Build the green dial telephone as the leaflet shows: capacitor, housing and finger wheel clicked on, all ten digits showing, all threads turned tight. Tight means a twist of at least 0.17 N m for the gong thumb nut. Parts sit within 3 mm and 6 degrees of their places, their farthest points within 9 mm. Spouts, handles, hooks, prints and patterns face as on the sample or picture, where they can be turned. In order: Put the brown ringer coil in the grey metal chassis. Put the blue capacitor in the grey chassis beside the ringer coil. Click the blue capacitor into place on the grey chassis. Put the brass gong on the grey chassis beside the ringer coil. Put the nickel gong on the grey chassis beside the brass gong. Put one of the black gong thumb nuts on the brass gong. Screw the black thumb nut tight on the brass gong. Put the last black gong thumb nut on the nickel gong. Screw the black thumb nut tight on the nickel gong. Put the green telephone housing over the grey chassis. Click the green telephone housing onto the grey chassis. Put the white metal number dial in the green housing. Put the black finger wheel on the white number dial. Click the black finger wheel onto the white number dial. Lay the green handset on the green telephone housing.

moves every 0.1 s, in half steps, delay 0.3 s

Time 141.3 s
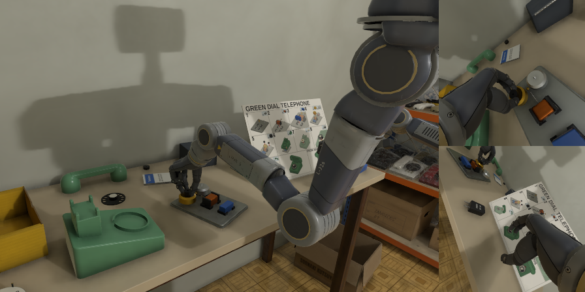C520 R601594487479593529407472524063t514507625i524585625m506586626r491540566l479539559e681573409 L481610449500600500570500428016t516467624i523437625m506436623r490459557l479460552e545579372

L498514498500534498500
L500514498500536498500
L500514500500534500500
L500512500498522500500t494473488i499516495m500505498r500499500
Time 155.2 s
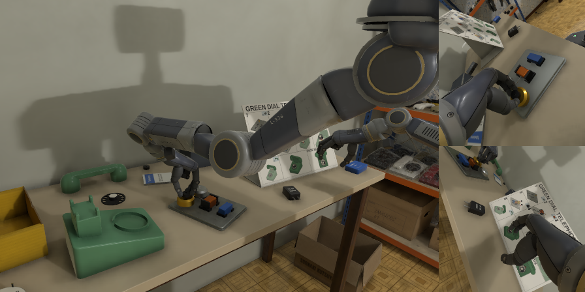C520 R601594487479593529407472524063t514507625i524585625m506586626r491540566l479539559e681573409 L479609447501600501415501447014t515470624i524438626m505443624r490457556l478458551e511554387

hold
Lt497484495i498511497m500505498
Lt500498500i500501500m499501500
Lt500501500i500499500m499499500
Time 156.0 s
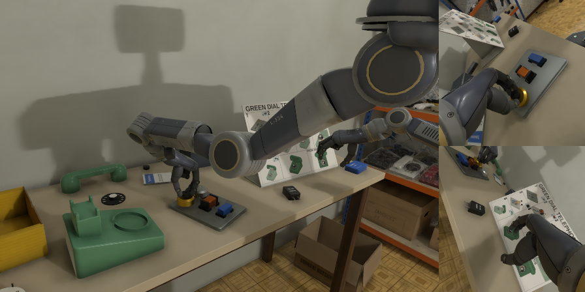C520 R601594487479593529407472524063t514507625i524585625m506586626r491540566l479539559e681573409 L479609447501600501415501447017t515471624i525437627m505442625r490457556l478458551e511554387

Lt501503501i499496500m501492501r500503505l501503504
Lt501500501m501498501r500501506l501501505
Li500501500
Lm500501500r500500502l500500502
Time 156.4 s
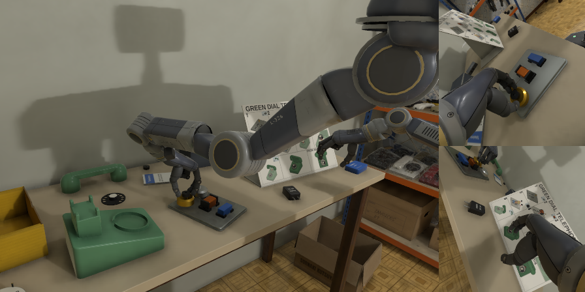C520 R601594487480593529407472524063t514507625i524585625m506586626r491540566l479539559e681573409 L479609447501600500415501447030t514476624i525430625m505433625r490458557l478459552e511554387

Lr500500502l500500502
Lr500500502
Lr500500502l500500502
Lr500500502
hold
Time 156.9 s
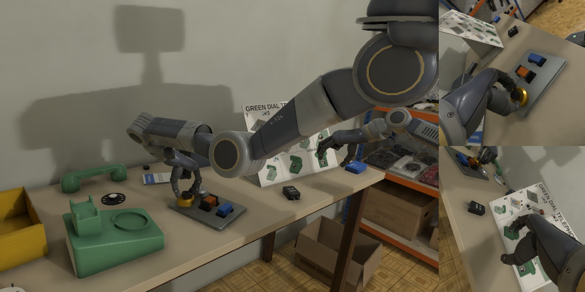C520 R601594487479593529407472524063t514507625i524585625m506586626r491540566l479539559e681573409 L479609447501600501415501447031t514476624i524430625m506431625r490459564l478461558e511554387

Ll501500501
hold
hold
L502498498500504502500
L502498498498504502500
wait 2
L505506493
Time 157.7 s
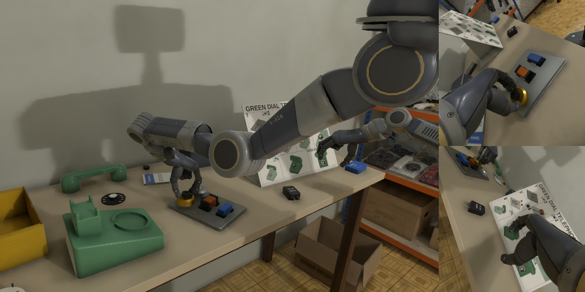C520 R601594487479593529407472524063t514507625i524585625m506586626r491540566l479539559e681573409 L479609447500600500414500449031t514476624i524430625m506431625r490459566l479461560e511554387

L508512488500496500500
L506510491500484500500
L503508493500468500500
L501508496500448500500m500498501
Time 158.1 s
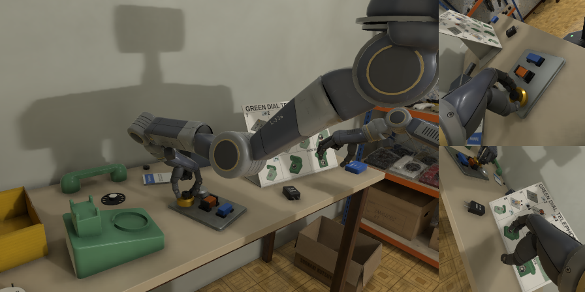C520 R601594487479593529407472524063t514507625i524585625m506586626r491540566l479539559e681573409 L479610446500600500415500448031t514476624i524430625m506432624r490459566l479461560e511555386

L501508496498436500500
L501508496498442500500t501499500m500498502
L497508496500456500500
L498506498500476500500t501500500
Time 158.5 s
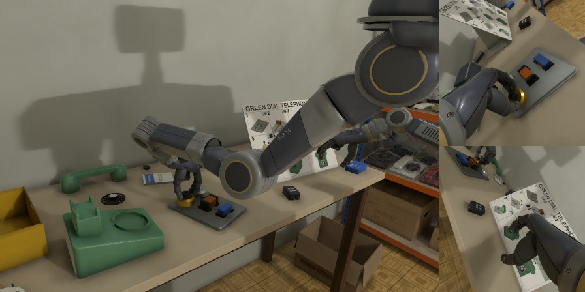C520 R601594487479593529407472524063t514507625i524585625m506586626r491540566l479539559e681573409 L480610446500600501438500422031t514476625i524430625m506431624r490459566l479461560e519565380

L497506496498492500500
L499504496m500504500
Lt500499500m500505499
hold
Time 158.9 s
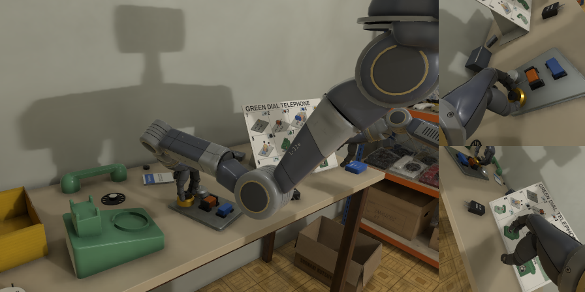C520 R601594487479593529407472524063t514507625i524585625m506586626r491540566l479539559e681573409 L480610446500600501455501411033t515476625i524430625m507427626r490459566l479461560e523569377

Lm499506499
Lm499507498
L497500496m499508498
L493498497
L493498497m500508498
Lm500508498
Lm500507498
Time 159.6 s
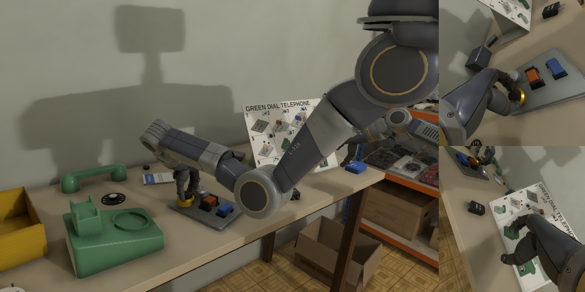C520 R601594487479593529407472524063t514507625i524585625m506586626r491540566l479539559e681573409 L479610446500600500455500411032t515476625i524430625m506428626r490459566l479461560e523569377

L501500494498500500500
Lm500507497
Lm500507497
hold
Lt500496500i500504500m500504499
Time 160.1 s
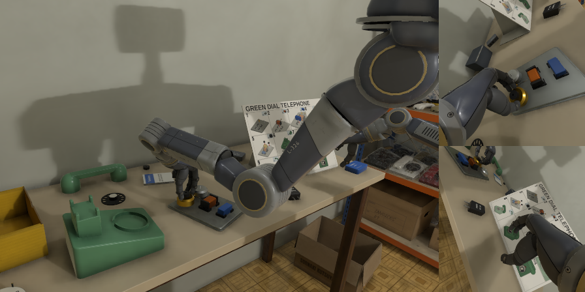C520 R601594487479593529407472524063t514507625i524585625m506586626r491540566l479539559e681573409 L479610446500600500455500411031t515476625i524430625m506430626r490459566l479461560e523568377

Lt500495500i500505500m500502500
Lt500495500i500505500m500501500
Lt500495500i500505500
Lt500496500i500499500
Lt500496500
Lt501490497i499506499m500507498r500500499l500500499
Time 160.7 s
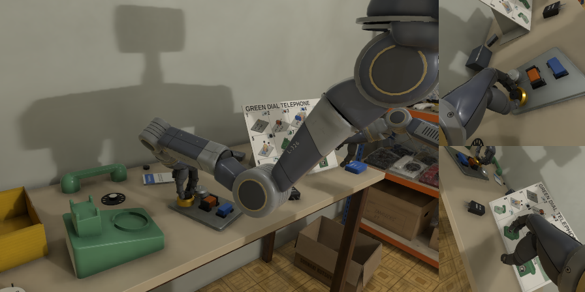C520 R601594487479593529407472524063t514507625i524585625m506586626r491540566l479539559e681573409 L479610446500600500455500411024t515471625i524435625m506429626r490459566l479461560e523568377

Lt502479492i498513497m500513496r500500497l500500497
Lt503470486i497517494m500518493
Lt503471487r500500497
Lm500519493r500500497l501499498
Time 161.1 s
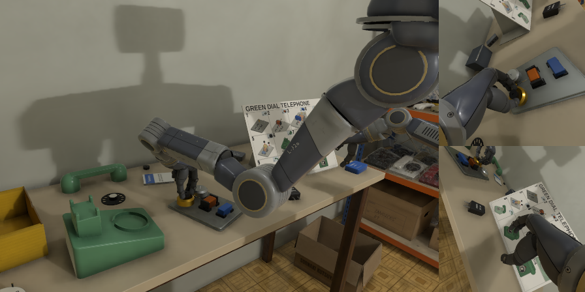C520 R601594487479593529407472524063t514507625i524585625m506586626r491540566l479539559e681573409 L479610446500600500455500411021t516468624i524436626m506428626r490459565l479461559e523568377

L502500498498502500500i498515495l501499498
Lr500500497l501499498
Li498517494m499510496r500500497l500500498
hold
Lr500499497l500500498
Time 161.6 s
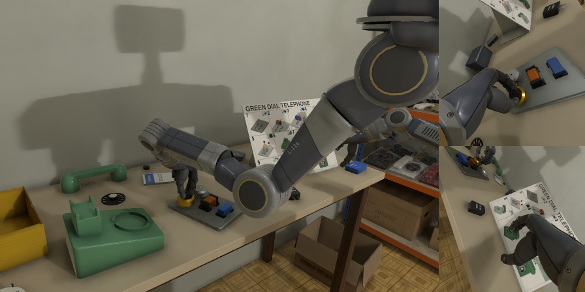C520 R601594487479593529407472524063t514507625i524585625m506586626r491540566l479539559e681573409 L479610446500600500455500411016t516466624i523436625m507435624r490459561l479460555e523568377

L500504498500502500500
L500508498500508500500
L500510498500518500500t502473488r499499498l500499498
L500512500498530500500
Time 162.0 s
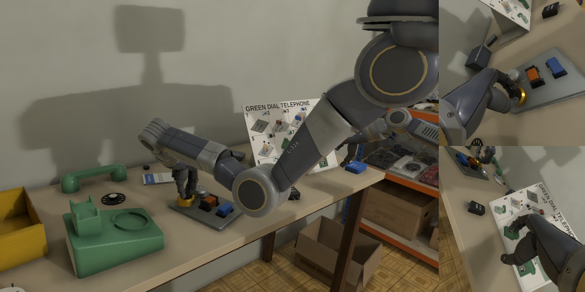C520 R601594487479593529407472524063t514507625i524585625m506586626r491540566l479539559e681573409 L479610446500600500454500411015t516466624i524437625m506435624r490459558l479460553e522568378

L500512500498536500500
L502512498498536500500
L502512498498536500500
L502512498498538500500t497472488i498517495m500507498r500499500
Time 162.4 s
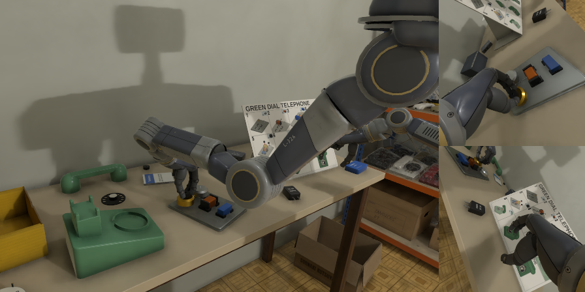C520 R601594487479593529407472524063t514507625i524585625m506586626r491540566l479539559e681573409 L479610446501600500438500422015t519466624i523436625m505436624r490458556l478459551e517563381

L503512495498538500500t495472488
L503512495498534502500
L503512495498522502500t494472487i499518494m501505497
hold
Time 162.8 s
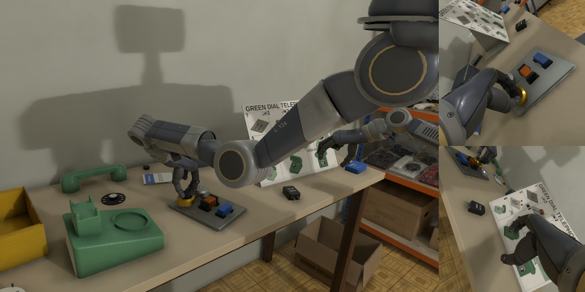C520 R601594487479593529407472524063t514507625i524585625m506586626r491540566l479539559e681573409 L478610447501600500419501441015t520467624i523435626m505438624r490457556l478459551e512556386

hold
L503512493t494472488m500504498
hold
hold
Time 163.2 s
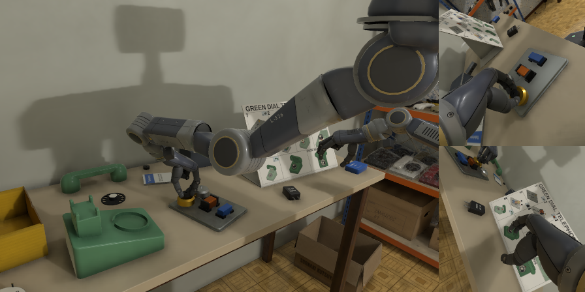C520 R601594487479593529407472524063t514507625i524585625m506586626r491540566l479539559e681573409 L478610447501600500415501448015t519466624i523434626m506438623r490457556l478459551e510553388

hold
hold
L500500498500500500500
Lt496473488
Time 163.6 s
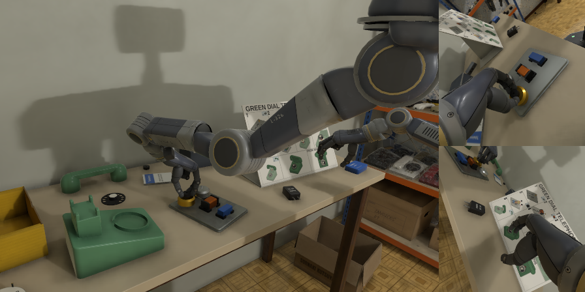C520 R601594487479593529407472524063t514507625i524585625m506586626r491540566l479539559e681573409 L479610447501600500415501448015t517466624i524434626m506438623r490457556l478459551e510553388

Lt496474488i497521493
hold
L502498498500500500500
hold
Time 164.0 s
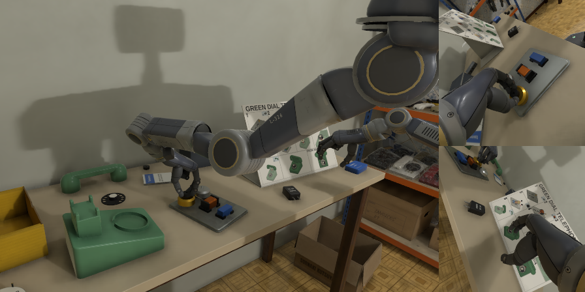C520 R601594487480593529407472524063t514507625i524585625m506586626r491540566l479539559e681573409 L479610447502600500415501447015t516465624i524434626m506437624r490457556l478459551e510553388

hold
hold
hold
Lt498487496i499511497m500503499
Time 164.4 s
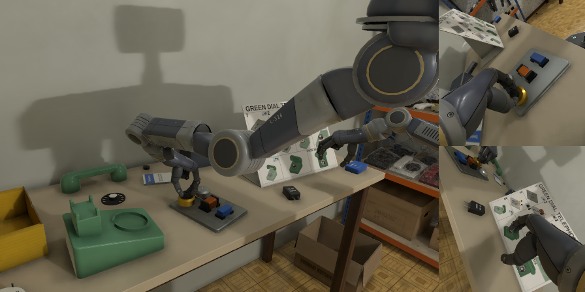C520 R601594487479593529407472524063t514507625i524585625m506586626r491540566l479539559e681573409 L479610447502600500415502447015t515465623i524434626m506437624r490457556l478459551e510554388

Lt501500500i500501500m500501500
Lt500502500i500498500m500499500
Lt500502500i500497500m500497500
Lt499503500i500496500m500496500
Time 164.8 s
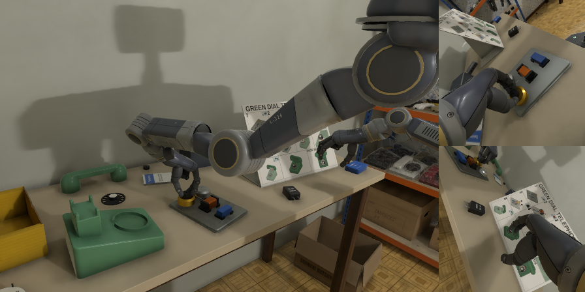C520 R601594487479593529407472524063t514507625i524585625m506586626r491540566l479539559e681573409 L479610447502600500415502447016t515466624i524433626m506436624r490457556l478459551e510554388

Lt499507500i500496500m500494500r500501502l500501501
Li500499499m500494500r500503503l500502505
Lt500505500i500501499m500498501r500502506l500501504
Lt500503500r500501504l501501503
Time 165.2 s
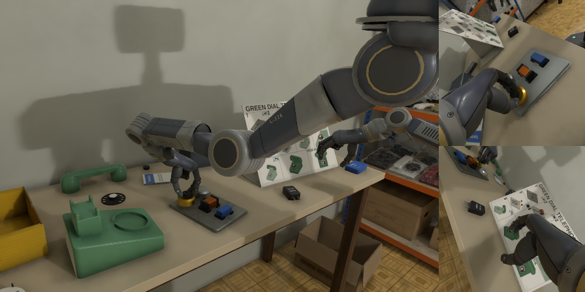C520 R601594487479593529407472524063t514507625i524585625m506586626r491540566l479539559e681573409 L478610447502600500415501447023t515469624i524430626m506433624r490457556l478459551e510553388

Li500501500l501500502
Lr500500502
Lr500500502l500500502
Lr500500502
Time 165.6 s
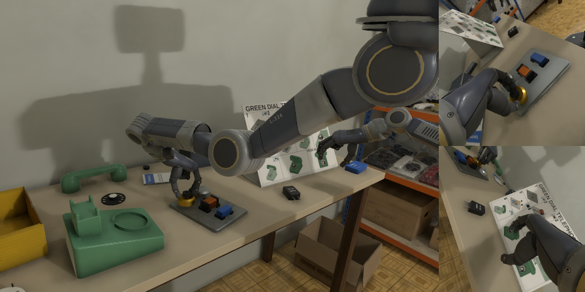C520 R601594487480593529407472524063t514507625i524585625m506586626r491540566l479539559e681573409 L478610447502600500415501447031t515475624i524430625m506430625r490460561l478461555e510553388

Lr500500502l500500502
Lr500500502
Lr500500502l501500502
hold
L502492498500502502500r500500501
L503478495498504502500
L503466495
L504460497
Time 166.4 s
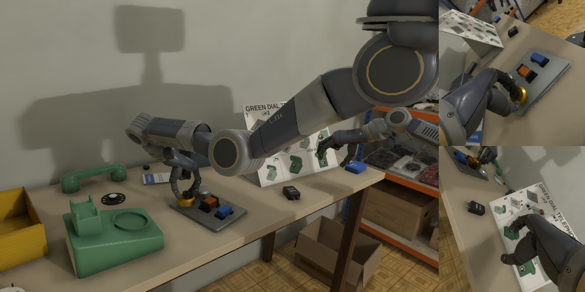C520 R601594487479593529407472524063t514507625i524585625m506586626r491540566l479539559e681573409 L478610447502600500415501447031t515476624i524430625m506430625r490460565l479461559e510553388

L502468498
L502484498
hold
hold
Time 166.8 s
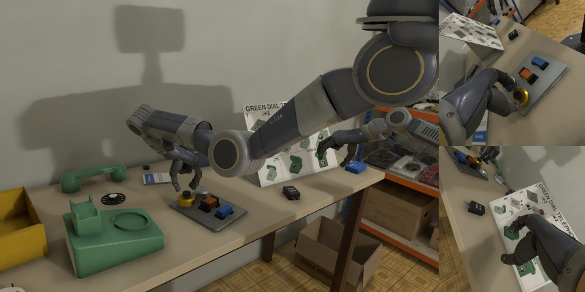C520 R601594487479593529407472524063t514507625i524585625m506586626r491540566l479539559e681573409 L479602446501600499414500449031t515476624i524430625m506430625r490460566l479461559e510554387

hold
R501476496 L502476500500498502500t500503500i500497500m500497500
R496458487500496500500 L502454500500494502500
R478468459500486500500 L502462498500482500500
R459490434498476502500 L502480498500472498500
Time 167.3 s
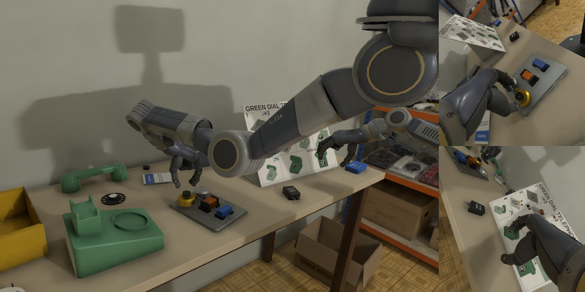C520 R601594487480593529407472524063t514507625i524585625m506586626r491540566l479539559e681573409 L479601446501600499414500449031t515476624i524430625m506430625r490460566l479461559e510554387

R451506420498470502500 L500492498502466498500
R448514416498470502500 L500496498502464498500
R448516414498470502500 L502498498500464498500
R448514414498468502500 L502500500500464498500
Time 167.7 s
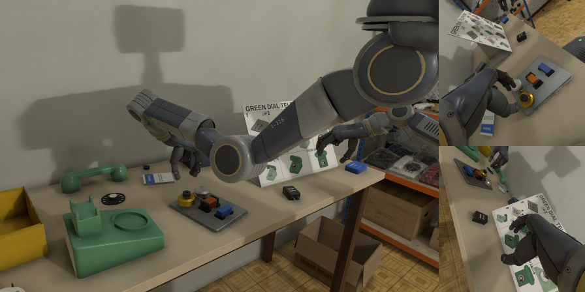C520 R596588479476593527405472514063t514507625i524585625m506586626r491540566l479539559e682573410 L479594446501600499421500438036t515479624i524427625m506427625r490460566l479461559e512556385

R451514420496470501500 L502500500500466498500
R456514427496474501500 L502498498500466498500
R467510443498480502500 L502498498502464498500
R479506463498486502500 L502500498502464500500
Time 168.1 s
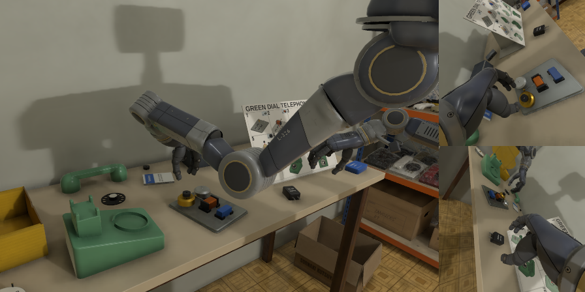C520 R582592457469593518405471489063t514507625i524585625m506586626r491540566l479539559e685572414 L479594446503600500444501417036t515479624i524427625m506427625r490460566l479461559e517563381

R490502481 L502498498500466500500
Re499500508 L502498500500466498500
L502500500502464498500
L502500500502464500500
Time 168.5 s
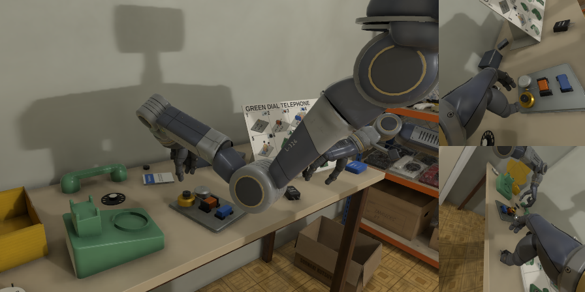C520 R576594447467593513407470477063t514507625i524585625m506586626r491540566l479539559e683572416 L479594446504600501466502406036t515479624i524427625m506427625r490460566l479461559e522567379

L502498500500466500500
L502498498500466498500
L502498498502464498500
L502500500502466500500
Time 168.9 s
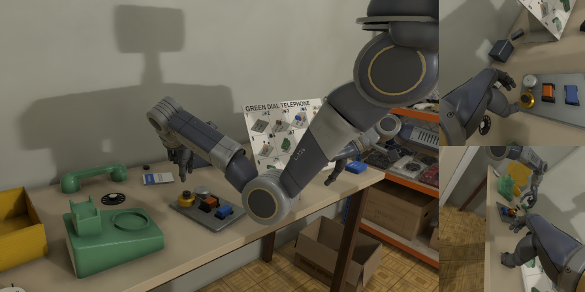C520 R575594446466593512408469477063t514507625i524585625m506586626r491540566l479539559e684572417 L479594446505600503496503400036t515479624i524427625m506427625r490460566l479461559e529573376

L502500500500472500500
L502498498500480500500
L502498498500490500500
hold
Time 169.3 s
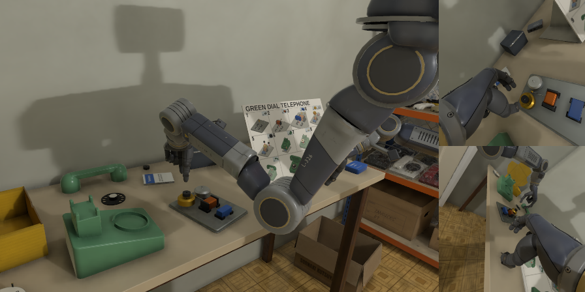C520 R575594446466593512408469477063t514507625i524585625m506586626r491540566l479539559e684572417 L479594446505600505522504403036t515479624i524427625m506427625r490460566l479461559e535575375

hold
hold
B507497500
B518493499
B530488499
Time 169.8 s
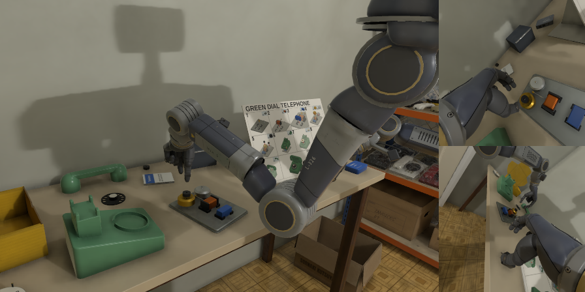C520 R575594446466593512408469477063t514507625i524585625m506586626r491540566l479539559e684572417 L479594446505600505529503404036t515479624i524427625m506427625r490460566l479461559e536576374

B540484499
B548481499
B551479498
B550479498
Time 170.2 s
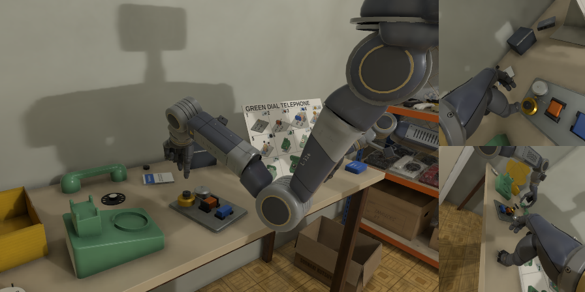C520 R573594455466593513408469477063t514507625i524585625m506586626r491540566l479539559e681572429 L476593455504600506529504404036t515479624i524427625m506427625r490460566l479461559e532576387

B546481498
L503496493502500500500 B539485499
B530488499
B518493499
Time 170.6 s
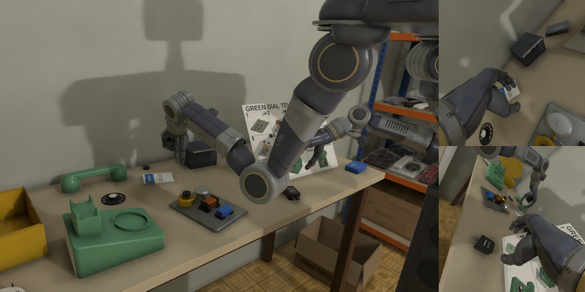C520 R567594481466593512407469478063t514507625i524585625m506586626r491540566l479539559e675572452 L471594481505600505528503404036t515479624i524427625m506427625r490460566l479461559e527576411

B507497500
L503496493
hold
hold
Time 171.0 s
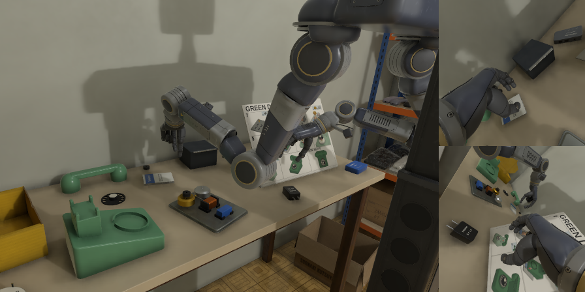C520 R565594493466593512407469478063t514507625i524585625m506586626r491540566l479539559e673572461 L468594494505600505528503404036t515479624i524427625m506427625r490460566l479461559e525576420

hold
hold
hold
hold
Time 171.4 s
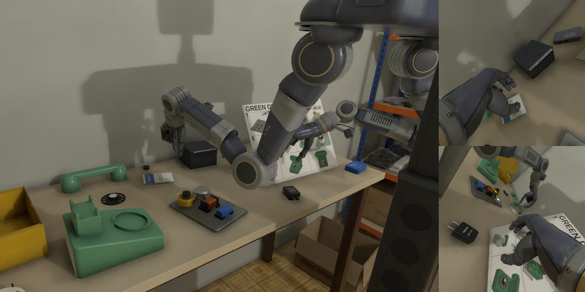C520 R565594491466593513407469478063t514507625i524585625m506586626r491540566l479539559e673572461 L468594492505600506528504404036t515479624i524427625m506427625r490460566l479461559e524576420

hold
hold
L494500503502492502500
L489504506505484503500
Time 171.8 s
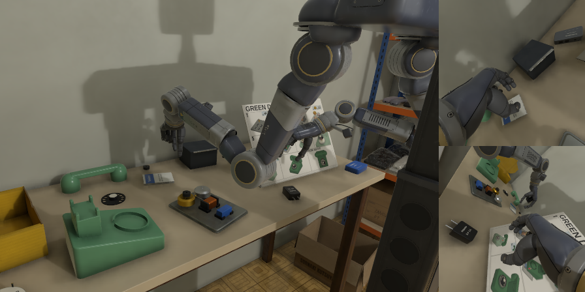C520 R565594492466593512407469478063t514507625i524585625m506586626r491540566l479539559e673572462 L468594493505600505528504404036t515479624i524427625m506427625r490460566l479461559e524576421

L483506509507476505500
L479506510509470506500
L477506510512468508500
L478506512512468508500
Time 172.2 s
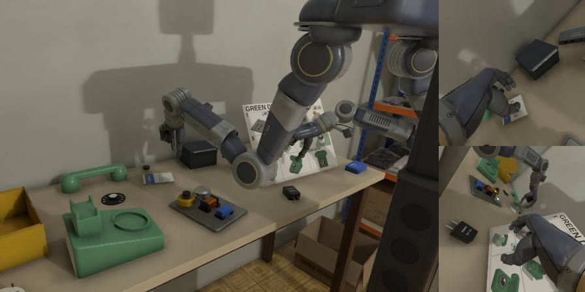C520 R565594492466593512407469478063t514507625i524585625m506586626r491540566l479539559e673572462 L467594494504600507534506406036t515479624i524427625m506427625r490460566l479461559e525576420

L478506512510468508500
L476506513509468506500
L476508513509468504500
L476508515507468503500
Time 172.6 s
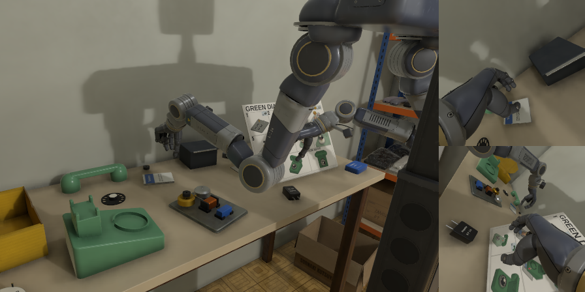C520 R565594492466593512407469478063t514507625i524585625m506586626r491540566l479539559e673572462 L460596497495599516557516420036t515479624i524427625m506427625r490460566l479461559e531578419

L474508515507466503500
L474506515506466501500
L474506515504466499500
L474506515503466495500
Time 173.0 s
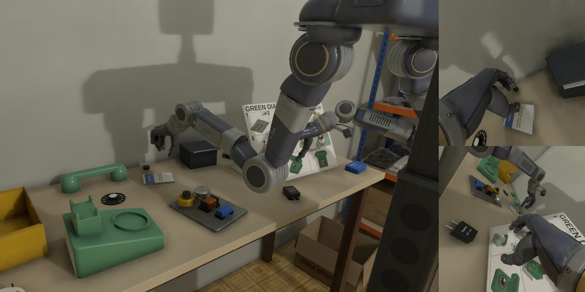C520 R565594492466593512407469478063t514507625i524585625m506586626r491540566l479539559e673572461 L454598501487597519575522437036t515479624i524427625m506427625r490460566l479461559e532578421

L474506515503468493500
L472506515501468494500
L472506515501466492500
L472506515500466490500
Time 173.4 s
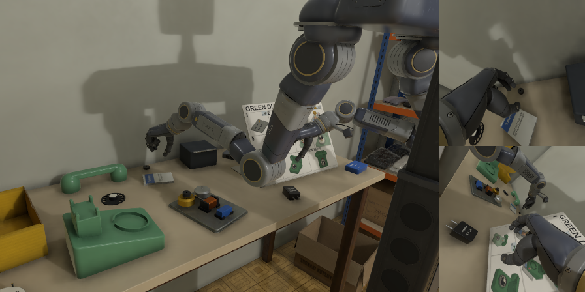C520 R565594492466593512407469478063t514507625i524585625m506586626r491540566l479539559e673572461 L449600504485597519587522457036t515479624i524427625m506427625r490460566l479461559e530576426

L472506515500468488500
L472508515500468488500
L474520513498470490500
L479532510499476492500
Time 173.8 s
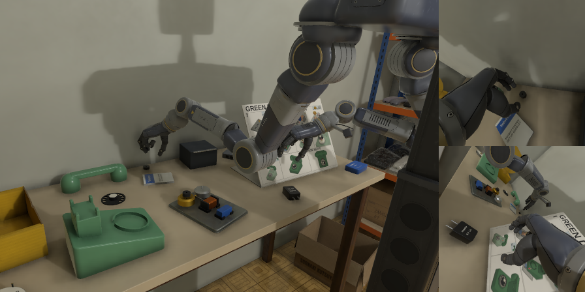C520 R565594492466593512407469478063t514507625i524585625m506586626r491540566l479539559e673572461 L442602508488598515597515483036t515479624i524427625m506427625r490460566l479461559e524569438

L489540504501486496500
L496538501
L502524498500498500500
hold
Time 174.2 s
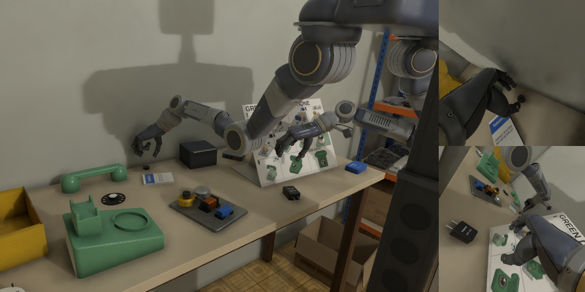C520 R565594492466593512407469478063t514507625i524585625m506586626r491540566l479539559e673572461 L436608511492599512600507503036t515479624i524427625m506427625r490460566l479461559e519562445

hold
hold
hold
L502482500
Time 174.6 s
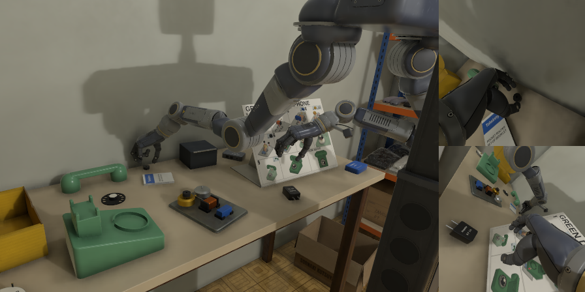C520 R565594492466593512407469478063t514507625i524585625m506586626r491540566l479539559e673572461 L436612511492599512600507505036t515479624i524427625m506427625r490460566l479461559e518561445

L502464500502502500500
L501460496508504501500
L499470492514506499500
L499498492516506499500
L499526494512506500500
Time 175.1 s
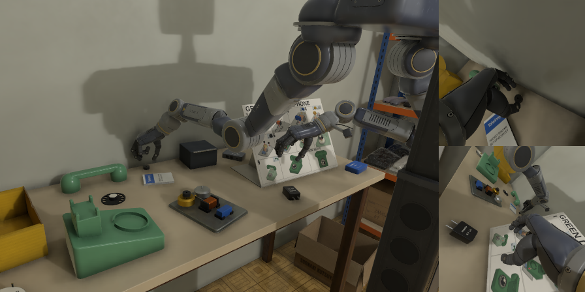C520 R565594492466593512407469478063t514507625i524585625m506586626r491540566l479539559e673572461 L436607511492599514600507504036t515479624i524427625m506427625r490460566l479461559e519563444

L499536496508504501500
L502532498
L502518500
hold
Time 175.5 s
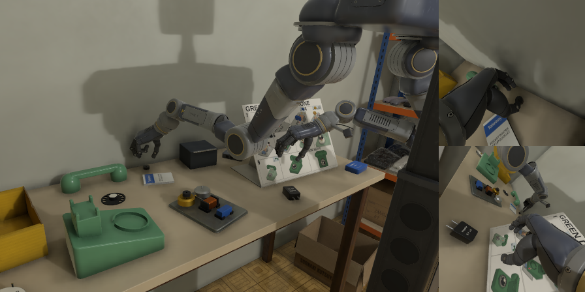C520 R565594492466593512407469478063t514507625i524585625m506586626r491540566l479539559e673572461 L436609510494597524600507500036t515479624i524427625m506427625r490460566l479461559e521566441

hold
hold
hold
L502512498t501497500i500501500m500501500
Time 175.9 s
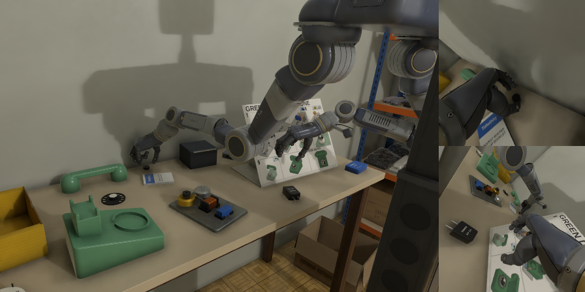C520 R565594492466593512407469478063t514507625i524585625m506586626r491540566l479539559e673572461 L436612511493597525600507500036t515479624i524427625m506427625r490460566l479461559e521566440

L502526498t501493499i500504499m500503499r500500498l500500498
L502526498t501498500i500501500m500501500r500501500l500501500
L500518498t500502500r500500501
L500510498r500500501l500500501
hold
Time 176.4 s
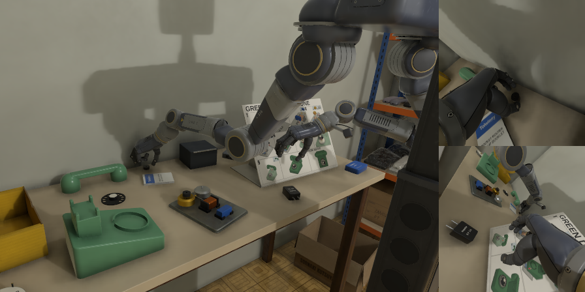C520 R565594492466593512407469478063t514507625i524585625m506586626r491540566l479539559e673572461 L436616510493597525600507500031t515475624i524430625m506429625r490460565l479461559e521566440

Lt500501501
Lt500497501i500504500m500504500
Lt500489500i500512500m500512500
Lt500488500i500512500
Lt500498500i500501500m500501500
